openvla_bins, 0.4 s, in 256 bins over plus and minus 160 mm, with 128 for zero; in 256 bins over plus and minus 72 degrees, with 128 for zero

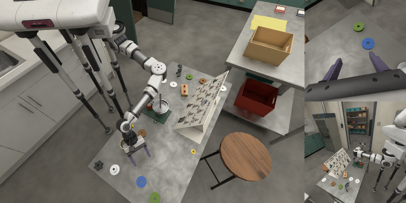R -57 316 786, 38 87 31, -85 46 -26, 77. Base. Camera 928, -5 -54 -84

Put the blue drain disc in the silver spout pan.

123 198 118 123 133 131 178 128 128 128
